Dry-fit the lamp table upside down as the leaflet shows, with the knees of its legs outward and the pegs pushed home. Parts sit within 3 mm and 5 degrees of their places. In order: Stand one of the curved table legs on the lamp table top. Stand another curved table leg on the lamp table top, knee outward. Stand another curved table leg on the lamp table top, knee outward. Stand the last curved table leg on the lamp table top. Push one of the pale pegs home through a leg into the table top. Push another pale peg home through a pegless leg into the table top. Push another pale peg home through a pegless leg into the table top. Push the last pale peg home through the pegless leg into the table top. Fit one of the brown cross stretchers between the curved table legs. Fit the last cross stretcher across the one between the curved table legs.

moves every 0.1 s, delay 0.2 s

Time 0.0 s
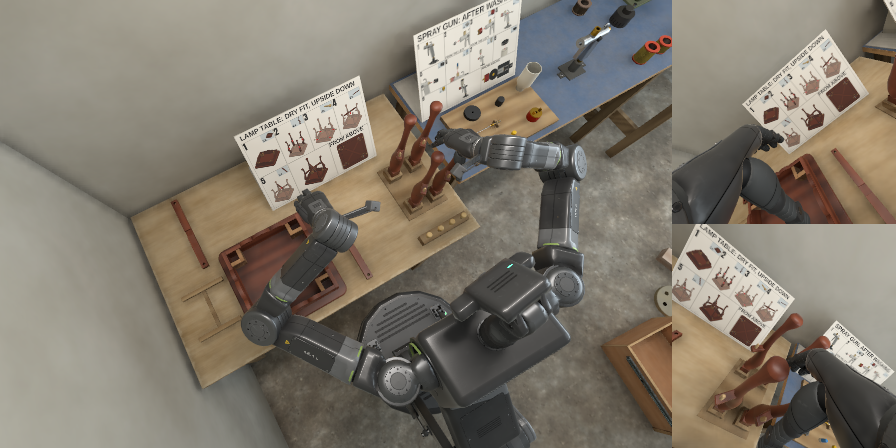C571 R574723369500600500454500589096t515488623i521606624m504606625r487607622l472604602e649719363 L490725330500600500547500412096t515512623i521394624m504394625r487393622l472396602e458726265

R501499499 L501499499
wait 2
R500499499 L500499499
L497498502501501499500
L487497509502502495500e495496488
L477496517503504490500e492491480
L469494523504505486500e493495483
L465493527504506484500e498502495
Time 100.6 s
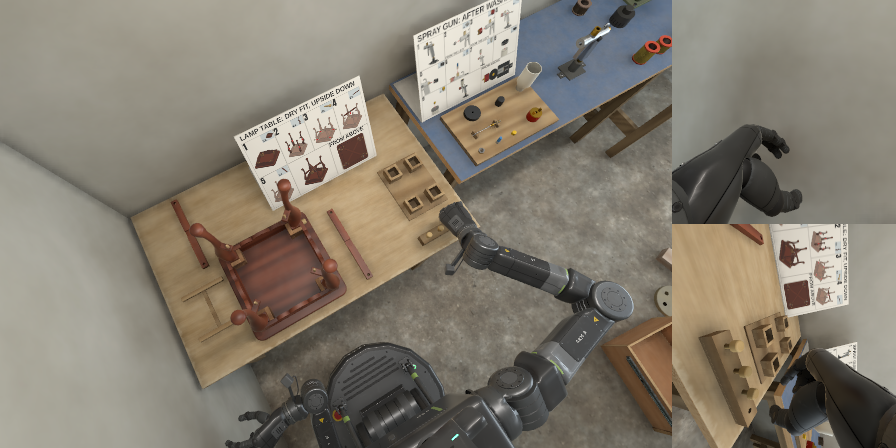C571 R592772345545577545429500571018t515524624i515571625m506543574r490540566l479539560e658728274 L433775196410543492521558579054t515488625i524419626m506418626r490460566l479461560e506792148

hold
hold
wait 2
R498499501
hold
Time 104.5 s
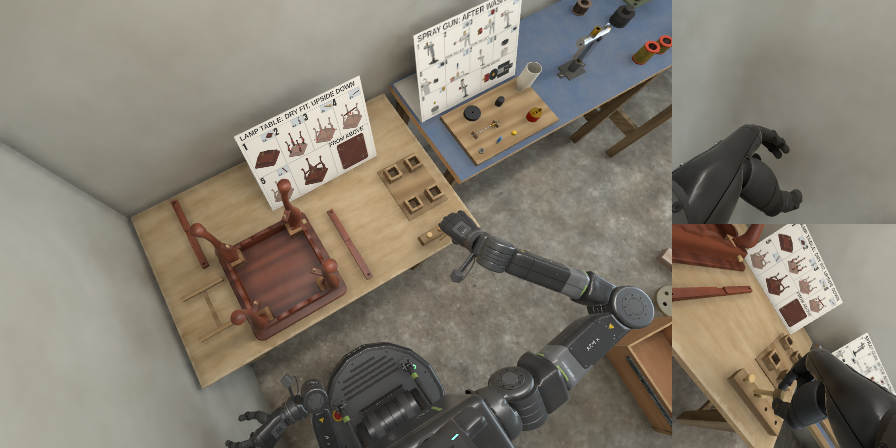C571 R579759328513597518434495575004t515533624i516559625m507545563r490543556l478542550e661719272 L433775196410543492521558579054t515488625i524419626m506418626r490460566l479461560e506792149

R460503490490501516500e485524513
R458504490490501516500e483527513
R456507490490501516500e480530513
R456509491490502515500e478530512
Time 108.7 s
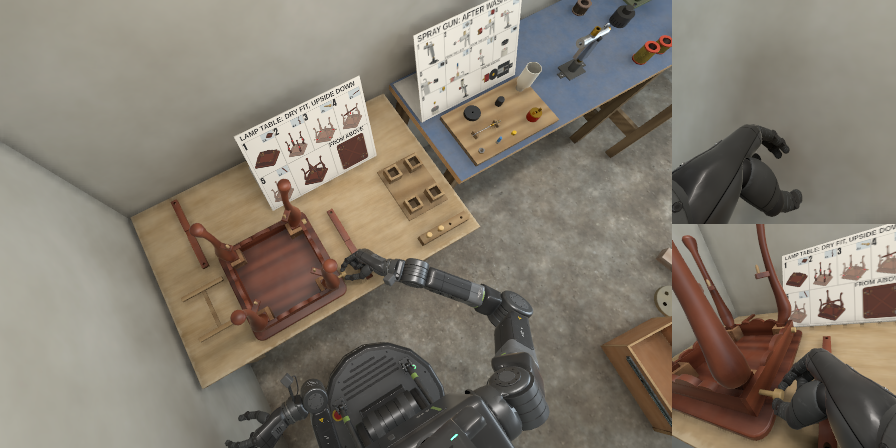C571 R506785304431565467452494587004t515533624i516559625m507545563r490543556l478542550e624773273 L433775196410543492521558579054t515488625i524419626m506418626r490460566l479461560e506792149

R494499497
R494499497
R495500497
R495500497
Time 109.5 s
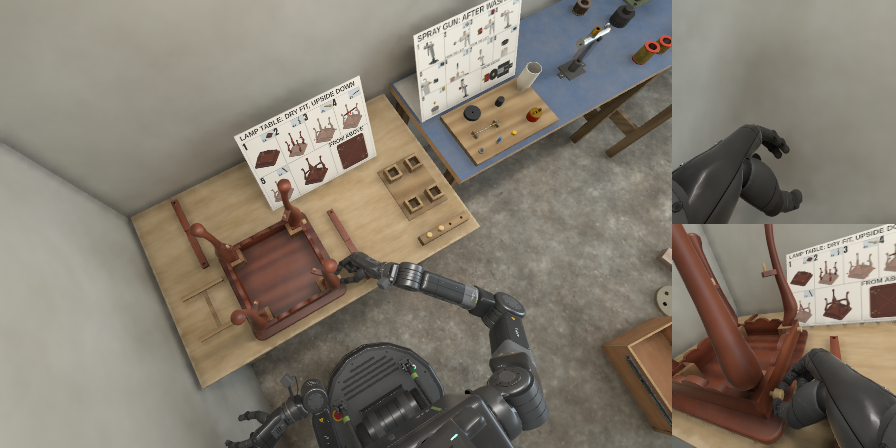C571 R502785301431565467452493587004t515533624i516559625m507545563r490543556l478542550e620775272 L433775196410543492521558579054t515488625i524419626m506418626r490460566l479461560e506792149

R497500498
R497500499
R497500499
R498500499
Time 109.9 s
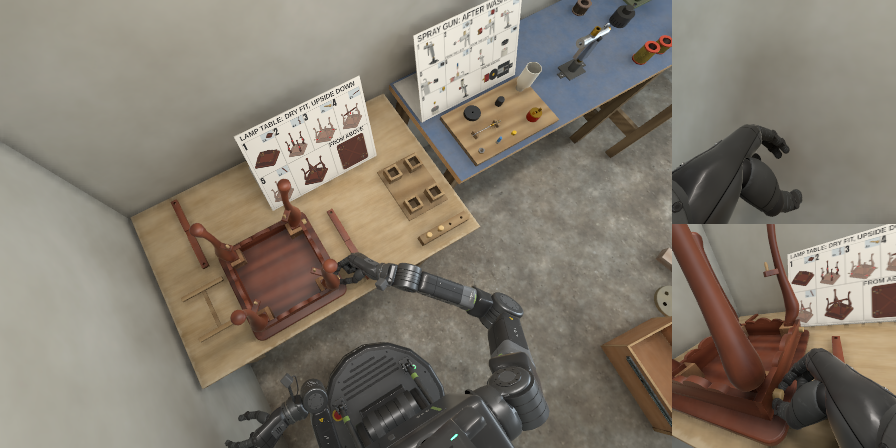C571 R501785301431565467452493587004t515533624i516559625m507545563r490543556l478542550e618776272 L433775196410543492521558579054t515488625i524419626m506418626r490460566l479461560e506792149

R500500500
hold
hold
hold
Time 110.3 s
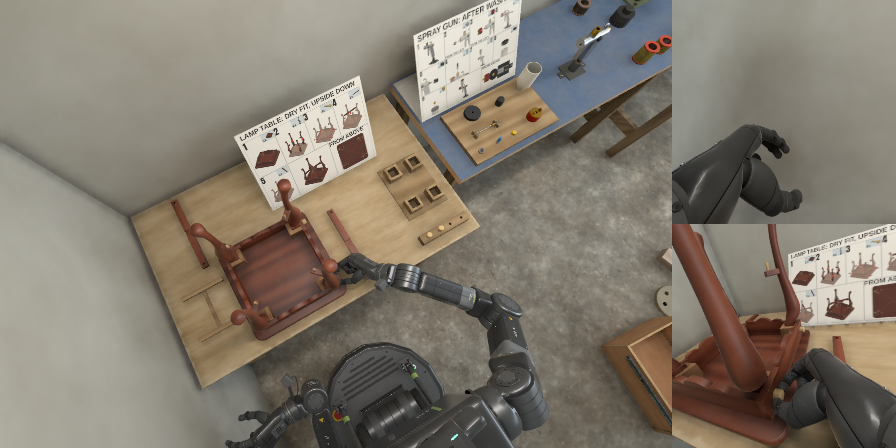C571 R501785301431565467452493587004t515533624i516559625m507545563r490543556l478542550e619776272 L433775196410543492521558579054t515488625i524419626m506418626r490460566l479461560e506792149

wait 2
Rt501510497i501491497
Rt500502500i500499500
Rt500499500i500501500
R499500500t500498500i500501500
Rt500498500i500502500
Rt500498500i500502500
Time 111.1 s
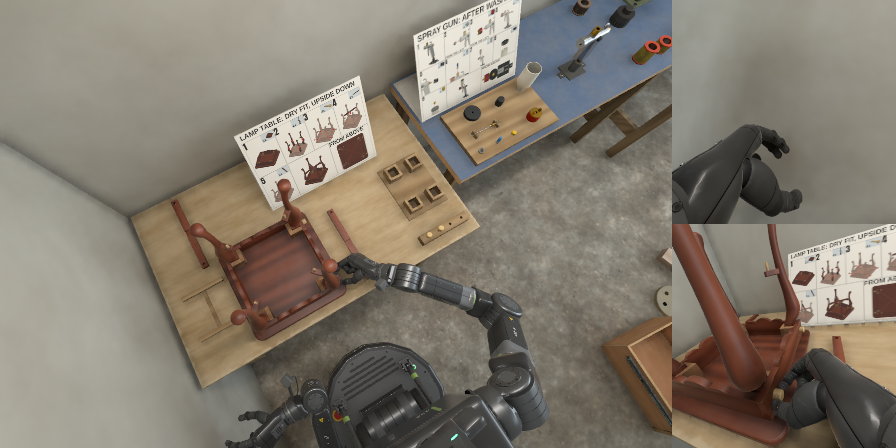C571 R501785301431565467452493587007t515531624i516561625m507545563r490543556l478542550e619776272 L433775196410543492521558579054t515488625i524419626m506418626r490460566l479461560e506792149

Rt500492500i500508500m500499503r500498502l500499502
Rt500489500i499508500m500500504r500499504l501498505
Rt500489500m500498507r500498507l500499504
Rt501492500i500503500m500499507l501499506
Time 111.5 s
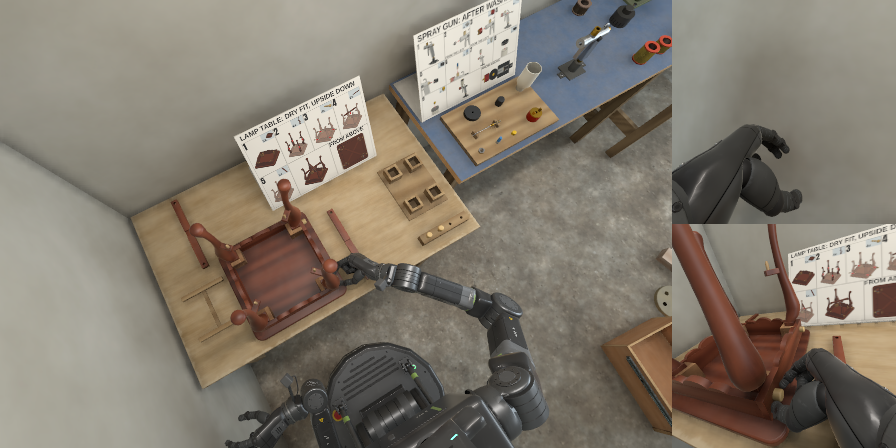C571 R501785301431565467452494587016t515525624i515568625m507544565r490542558l478540552e618776272 L433775196410543492521558579054t515488625i524419626m506418626r490460566l479461560e506792149

Rt500498500m499500506r500500504
Rt500502500m500500502r500500502l501499504
R503498502t500504500m500500502r500500502
R511494506m500500502
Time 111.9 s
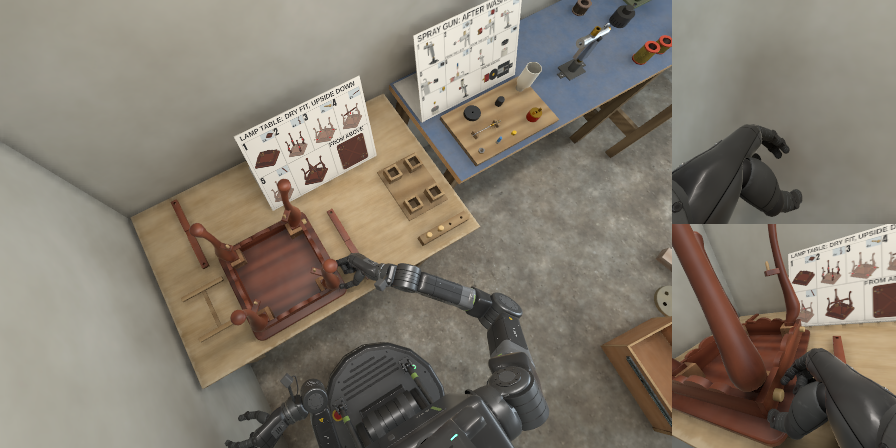C571 R501785301431565467452493587023t515519624i515571625m506543572r490541564l479539558e618776272 L433775196410543492521558579054t515488625i524419626m506418626r490460566l479461560e506792149

R520490511501500500500r500500501
R524484513502500501500r500499501
R523478513503500503500
R516471509505500505500
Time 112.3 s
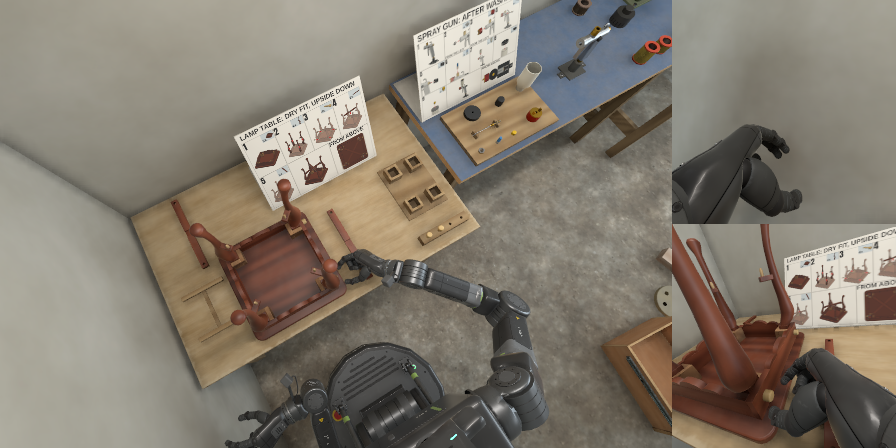C571 R508781305431565468452492587020t515522624i515571625m506543574r490541565l479539560e626771273 L433775196410543492521558579054t515488625i524419626m506418626r490460566l479461560e506792149

R509472505506500506500
R503484501
R500495500501500501500
hold
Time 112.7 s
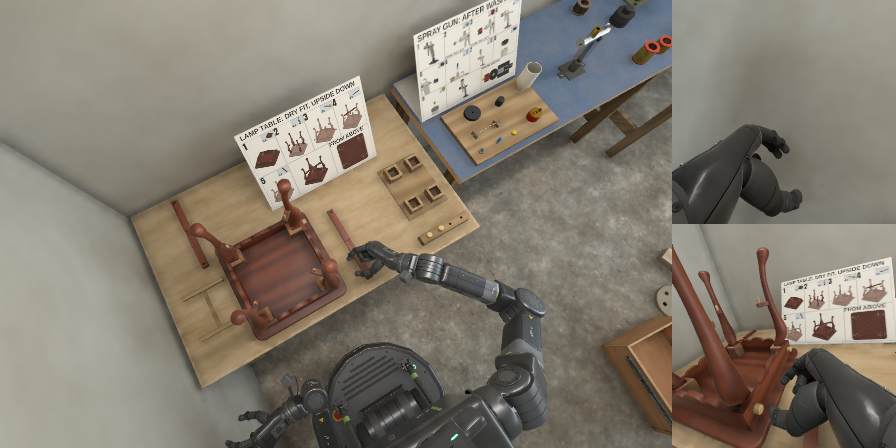C571 R513771307427562472453483587020t515522624i515571625m506543574r490540566l479539560e631767274 L433775196410543492521558579054t515488625i524419626m506418626r490460566l479461560e506792149

hold
B501498500
B504490500
B509478500
B515466501
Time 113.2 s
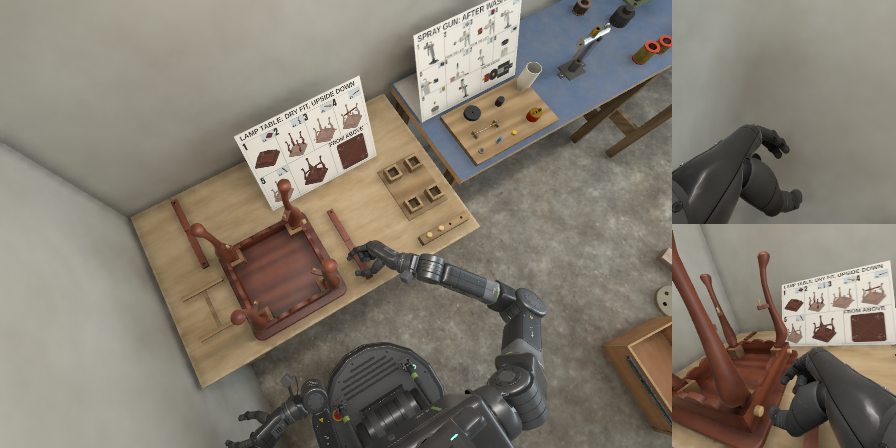C571 R513770307427562473453483586020t515522624i515571625m506543574r490540566l479539560e632767275 L433775196410543492521558579054t515488625i524419626m506418626r490460566l479461560e508792150

B520456501
B523449501
B524445501
B524445501
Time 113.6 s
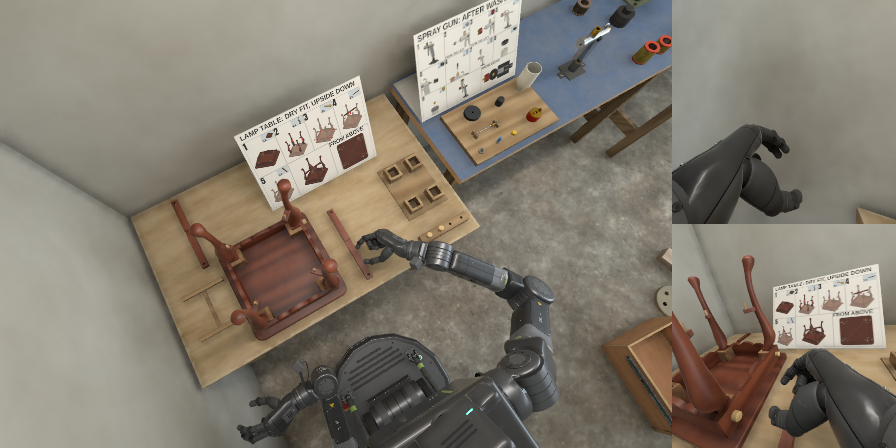C571 R524771322427562473453483586020t515522624i515571625m506543574r490540566l479539560e644767291 L444775210410543492521558579054t515488625i524419626m506418626r490460566l479461560e519792166

B523447501
B521453500
B517461500
B513472500
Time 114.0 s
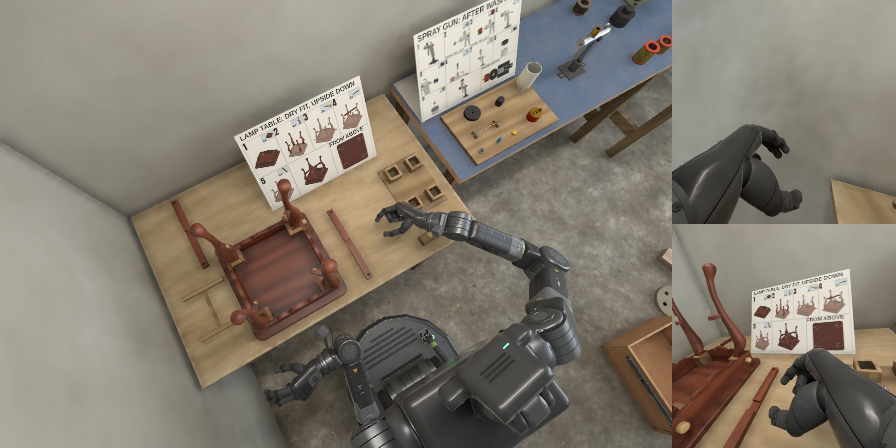C571 R539771343427562472453483586020t515522624i515571625m506543574r490540566l479539560e659767312 L460775231410543492520558579054t515488625i524419626m506418626r490460566l479461560e534792186

B507484501
hold
hold
hold
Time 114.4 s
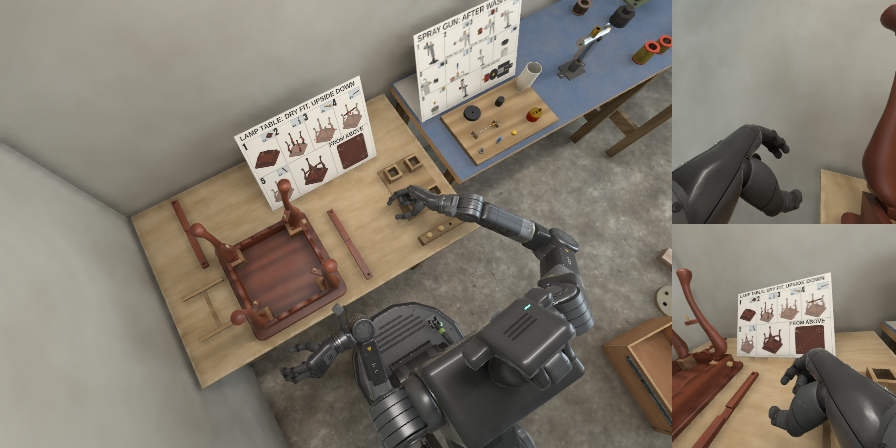C571 R546771352427562472452483586020t515522624i515571625m506543574r490540566l479539560e663768319 L466775240410543492520558579054t515488625i524419626m506418626r490460566l479461560e540792193

hold
hold
hold
hold
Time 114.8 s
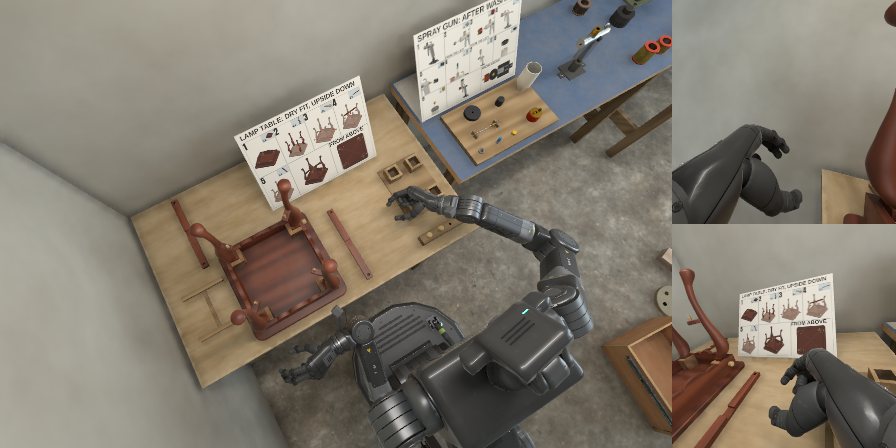C571 R545770351427562472452483586020t515522624i515571625m506543574r490540566l479539560e664767319 L466775239410543492520558579054t515488625i524419626m506418626r490460566l479461560e540792192

hold
Lt500501500i500499500m500501499
Lt500505501i498493501m499508497
Lt499514501i495485501m499529480
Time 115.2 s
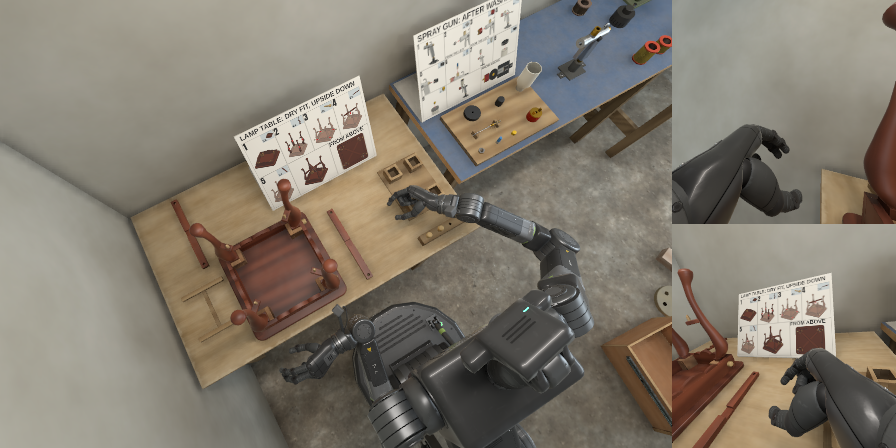C571 R545770351427562472452483586020t515522624i515571625m506543574r490540566l479539560e664767319 L466775239410543492520558579054t515488625i524419626m506419626r490460566l479461560e540792192

Lt500520499i494480498m500535461
Lt500518498i494484497m500525457
Li496491497m501508474
Lt500505499m501503490
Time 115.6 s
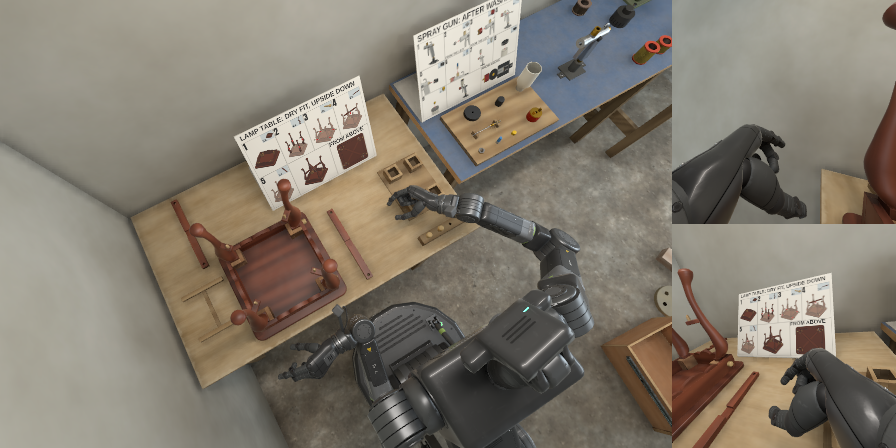C571 R545770351427562472452483586020t515522624i515571625m506543574r490540566l479539560e664767319 L466775239410543492520558579066t515508624i518398625m505455587r490460566l479461560e540792192

Lm500501495
hold
R499496505500500498500 L503500500499503500500t500495501i499504500
R498489514500501495500 L509501499496511500500t500489501i499510500
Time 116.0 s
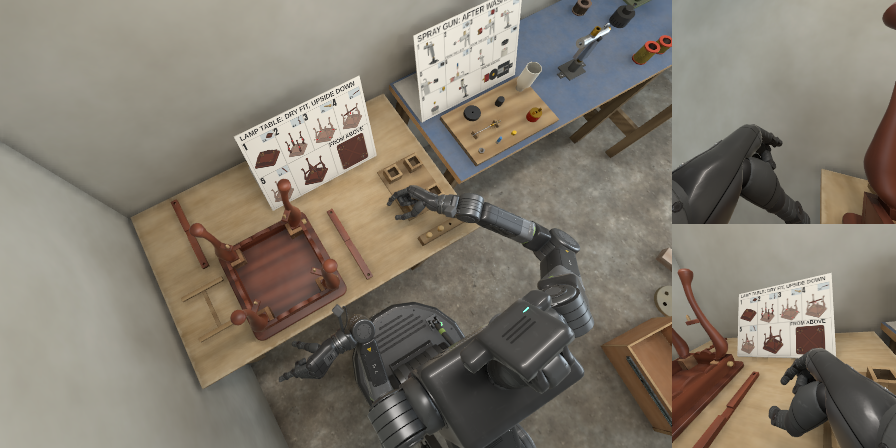C571 R545770351427562472452483586020t515522624i515571625m506543574r490540566l479539560e664767319 L466775239410543492520558579070t515512623i516399625m506457575r490460566l479461560e540792192

R498482522499502492500 L513502498494517500500t500485501i500509499
R498480524499502491500 L515503498494518500500i500506499
R498483520499501492500 L515503499494518501500i500507499
R499492511500501496500 L515503499494518501500i500511500
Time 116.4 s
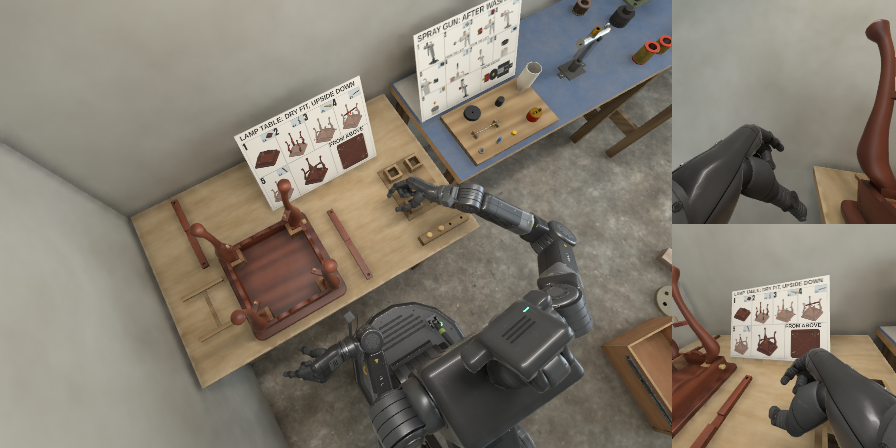C571 R545764359433569473453488587020t515522624i515571625m506543574r490540566l479539560e659762326 L471776239410543507535563569050t515498626i515410625m506457575r490460566l479461560e541787178

L515503500494518501500t500498498i500512500
L515502501494518501500t500492500i500512500
R499499500 L515502502494518502500t500488500i500505500e481475468
L515503503494518502500t500488500i500505500
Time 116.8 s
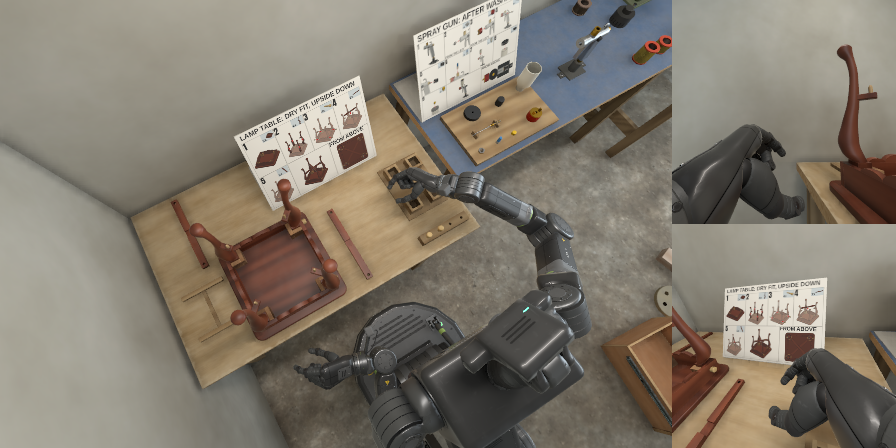C571 R545763362435571474453490588020t515522624i515571625m506543574r490540566l479539560e657761329 L478777240414543527551570551038t515493624i515423625m506457574r490460566l479461560e537777162

L514503505493518502500t500490500i500504500
L514502507493518502500t500501500i500502500
L514502510492518503500t501495499i501509498m500500499r500500499l500500498
L515502512492517503500t500497500i500502500m500499500r499500500l500500499
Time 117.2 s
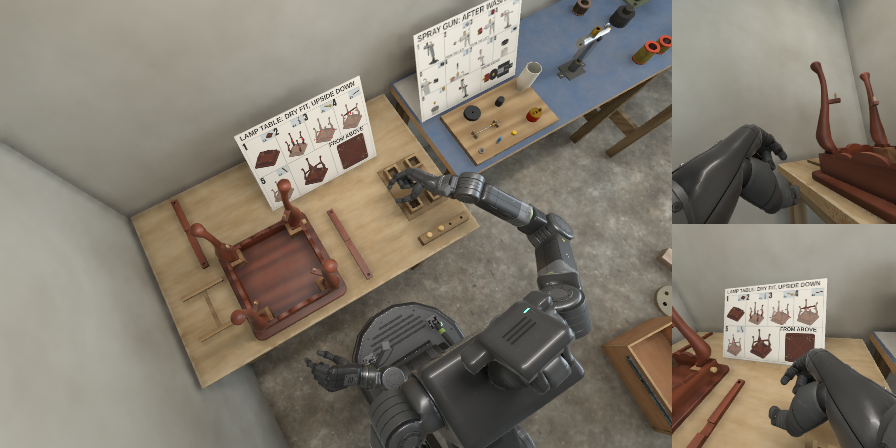C571 R545763362435571474453490588020t515522624i515571625m506543574r490540566l479539560e657761329 L485778243422544545559575529024t515481625i515428625m506457574r490460566l479461560e528767151

L515502515491517503500t500495500r500500501
L515501518491517503500i500501500r500500501
L514501522490516504500t501490498i501510498m500500498r500499498l501499499
L514501527489515504500t500499500i500499500m501500500r500499500l501500501
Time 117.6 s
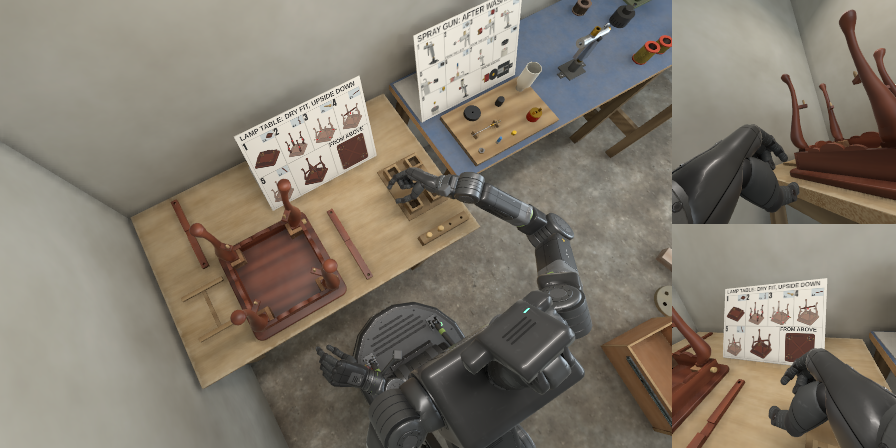C571 R545763362435571474453490588020t515522624i515571625m506543574r490540566l479539560e657761329 L492779249433547558559580503019t515478624i515430625m506456574r490460566l478461559e520762148

L515501530488514504500i499496501m500500501r500500501
L516500533487514505500r500500501l500500501
L516500536487513505500
L516499539487512506500
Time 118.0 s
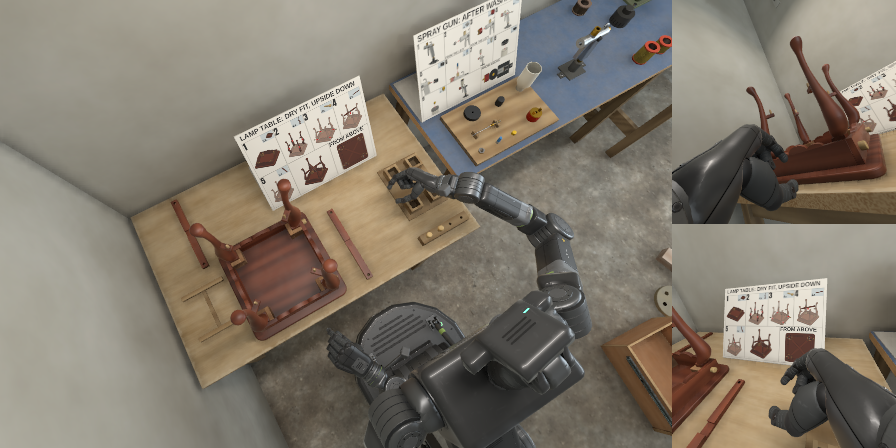C571 R545763362435571474453490588020t515522624i515571625m506543574r490540566l479539560e657761329 L500780262443554562552582476018t515476624i515430625m506456574r490460567l479461560e517766151

L517499540486512507500
L517498541486512507500e505528531
L519497541486511507500e505530536
L520496540486511508500e506529540
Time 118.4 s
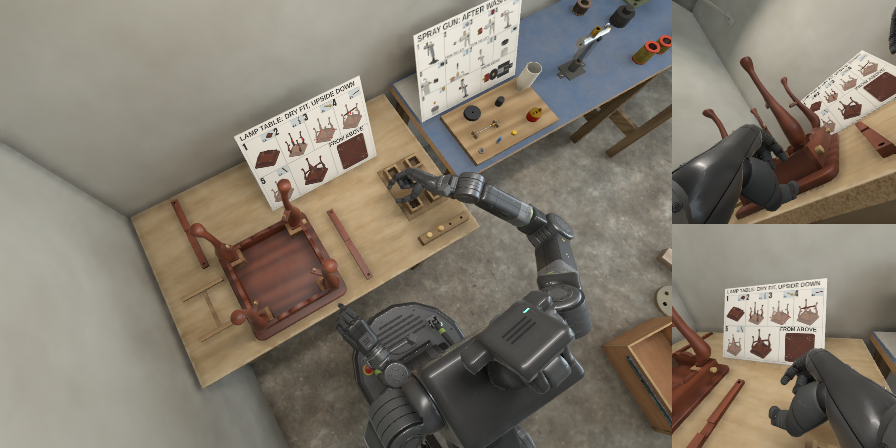C571 R545763362435571474453490588020t515522624i515571625m506543574r490540566l479539560e657761329 L507780279447561559537579452018t515477624i515430626m506456574r490459566l479461560e520777162

L522495540486511508500e505527544
L523495538487511508500
L525495537487511509500
L527495535488511510500
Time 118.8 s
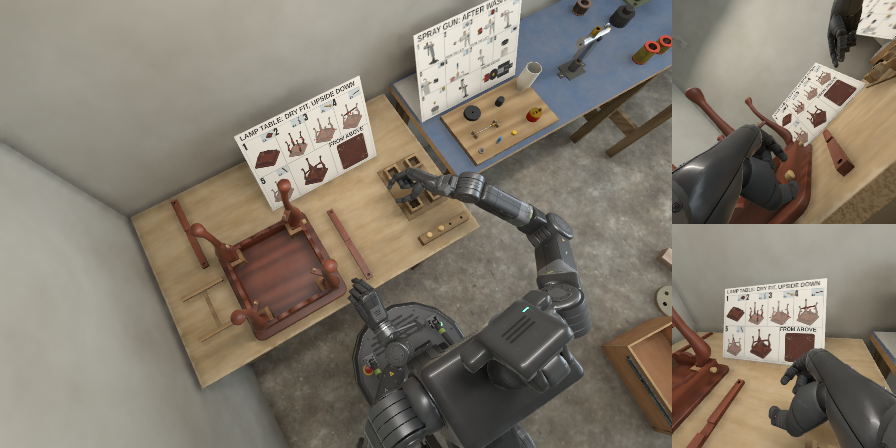C571 R545762362435571474453490588020t515522624i515571625m506543574r490540566l479539560e657761329 L517779296448566555519571432018t515477624i515430626m506456574r490459566l479461560e523788181

L528493532489512510500
L530492529489512510500e501510547
L531492527489513510500
L532492524490513511500
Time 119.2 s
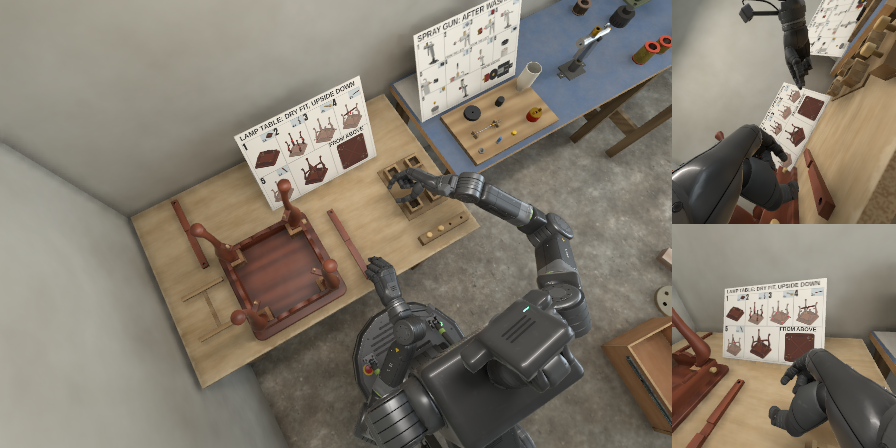C571 R545763362435571474453490588020t515522624i515571625m506543574r490540566l479539560e657761329 L529777310446567552496559419018t515477624i515430626m506456574r490459566l479461560e525794201

L532492522491513511500
L533491520492513511500
L533491518493513511500
L532492516494514511500e500495535
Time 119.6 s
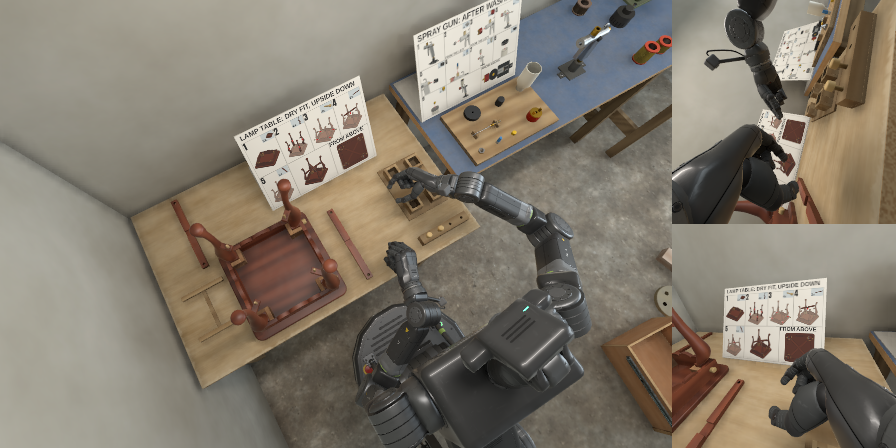C571 R545763362435571474453490588020t515522624i515571625m506543574r490540566l479539560e657761329 L544773320445565553471544415018t515477624i515430626m506456574r490459566l479461560e528795219

L532493515495514512500e488492540
L531493513496514512500e480488544
L529494511496514512500e477485545
L527495510496514512500e477481544
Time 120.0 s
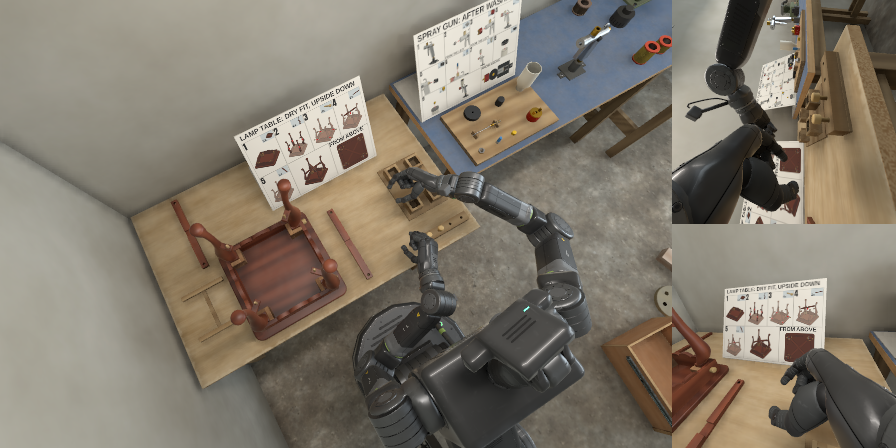C571 R545763362435571474453490588020t515522624i515571625m506543574r490540566l479539560e657761329 L558770327445559559447530421018t515477624i515430626m506456574r490459566l479461560e525792236

L525497508497514512500e477478540
L523498506498515512500e481479533
L520501505499515512500e480479529
L515503503500514512500e480481522
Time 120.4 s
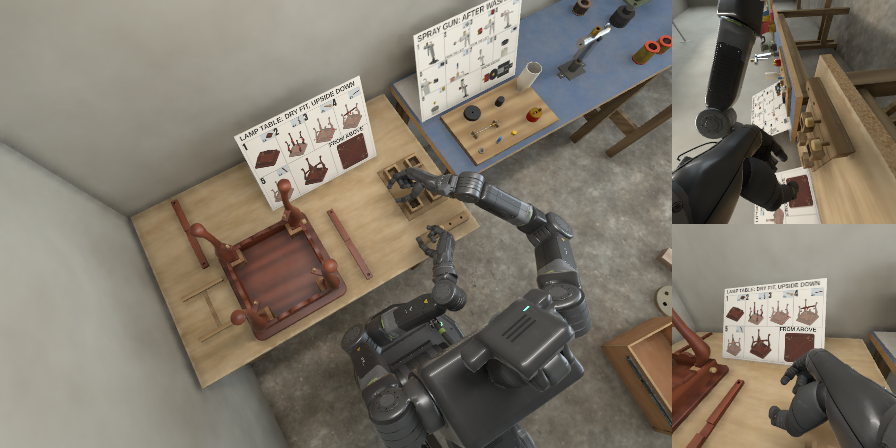C571 R545763362435571474453490588020t515522624i515571625m506543574r490540566l479539560e657761329 L569769331447551568427514433018t515477624i515430626m506456574r490459566l479461560e516783253

L510507502501513511500e483487512
L505513500501511508500
L502514499501507505500
hold
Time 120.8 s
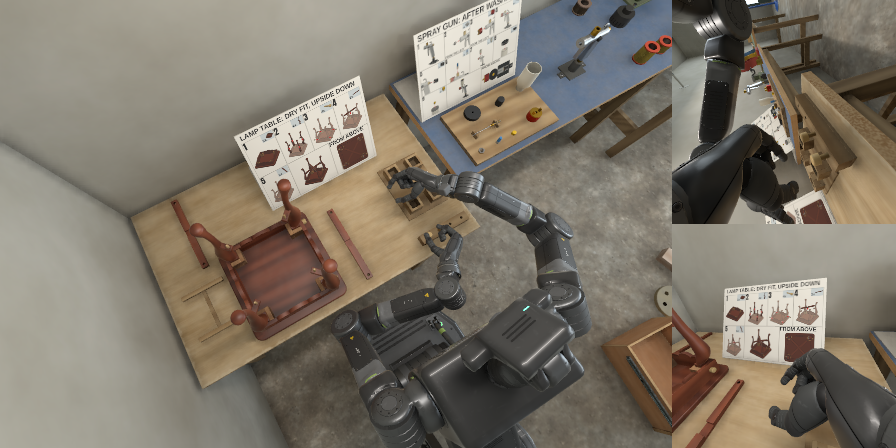C571 R545763362435571474453490588020t515522624i515571625m506543574r490540566l479539560e657761329 L575772333453542578415501448018t515477624i515430626m506456574r490459566l479461560e508778259

L500501499500501500500
hold
hold
hold
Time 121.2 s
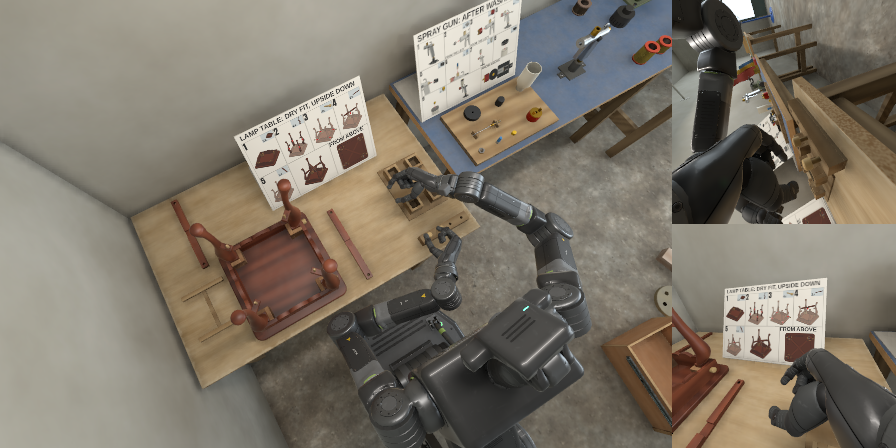C571 R545763362435571474453490588020t515522624i515571625m506543574r490540566l479539560e657761329 L575774333455541579413500451018t515477624i515430626m506456574r490459566l479461560e507778258

hold
R499498498 L499498498
hold
R500499498
L500499499
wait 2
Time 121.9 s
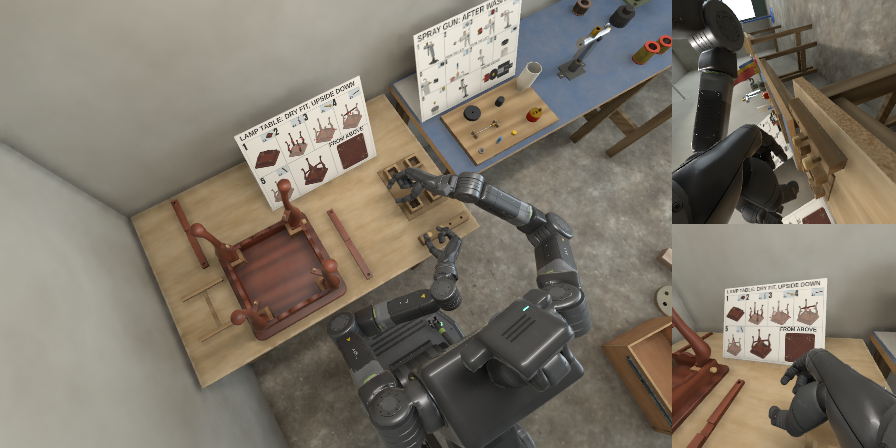C571 R545763362435571474453490588020t515522624i515571625m506543574r490540566l479539560e657761329 L575774333455541579413500451018t515477624i515430626m506456574r490459566l479461560e507778258

L500506499
L500514499
L500516499
L500513499t500498500i500503500
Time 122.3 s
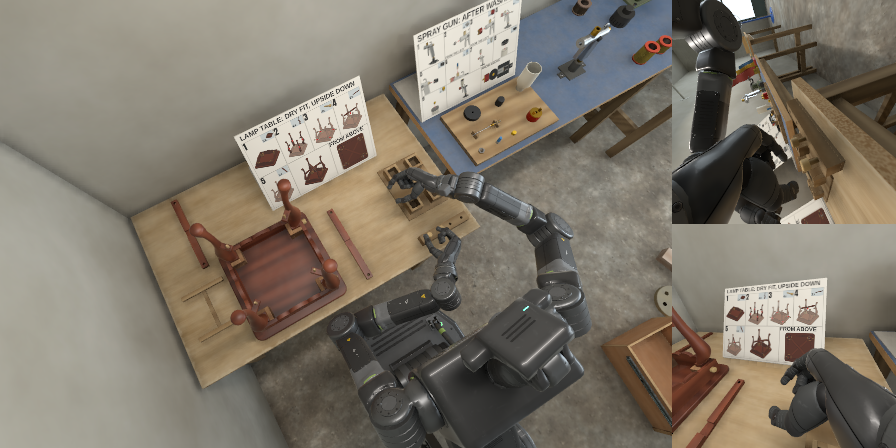C571 R545763362435571474453490588020t515522624i515571625m506543574r490540566l479539560e657761329 L575777333455541579413500450018t515477624i515430626m506456574r490459566l479461560e507779257

L499508499t500492500i500508500
Lt500488500i501513500
L500500499t500489500i501509500
Lt500496499i500506498m500500499r500500499
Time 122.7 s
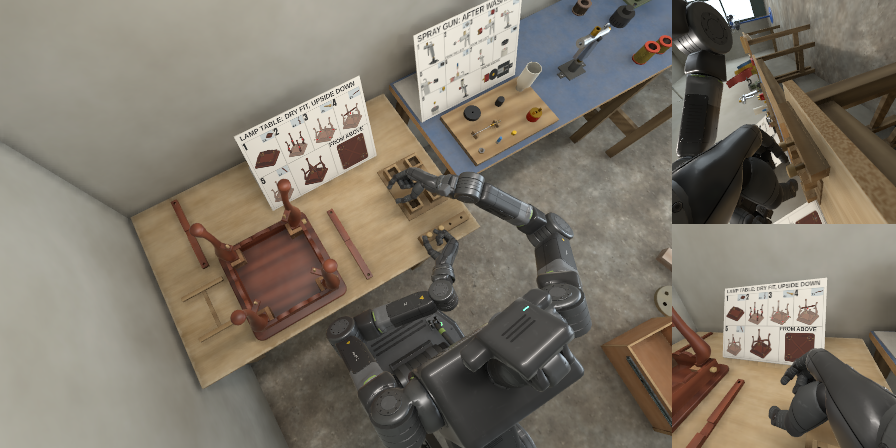C571 R545763362435571474453490588020t515522624i515571625m506543574r490540566l479539560e657761329 L575781333455541579413500450008t515470624i515437626m506456574r490459566l479461560e506780255

Lt501491497i501511496m500500497r500500497l500500498
L500498499t502485494i503516493
L500494499t502483494m500500497r500500497l501500497
L499490499t502483494i503516494m500500497r500500497
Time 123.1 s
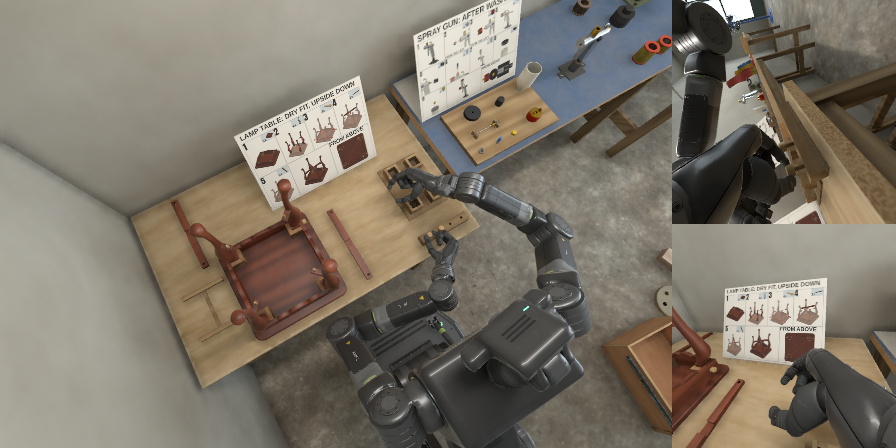C571 R545763362435571474453490588020t515522624i515571625m506543574r490540566l479539560e657761329 L575781333455541579413500450004t515468624i516441625m506456572r490459564l479461558e506780255

L499486499m500500497r500500497l501499498
L499483499m500500497r500500497l500500498
L500479498m500500497r500500497l500500498
L500478498
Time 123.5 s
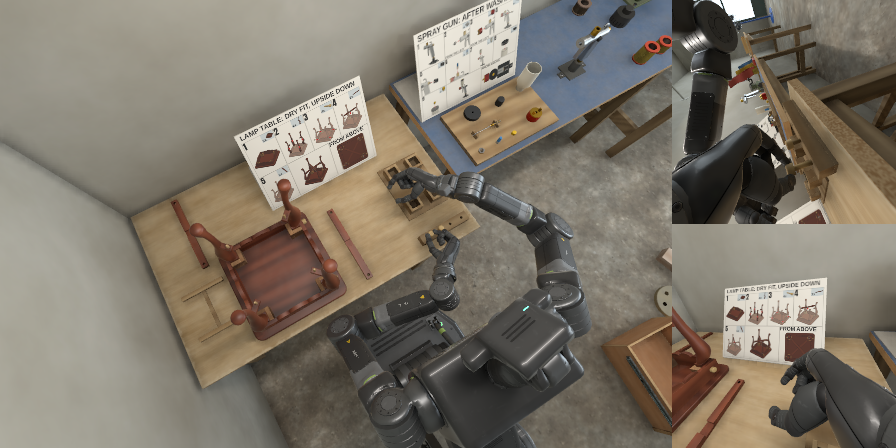C571 R545763362435571474453490588020t515522624i515571625m506543574r490540566l479539560e657761329 L575776333455541579413500451004t515467624i517441625m506456569r490460561l479460555e507779257

L500484499m500500497r500499497l500499498
hold
Lm500500497l500499498
L499499499
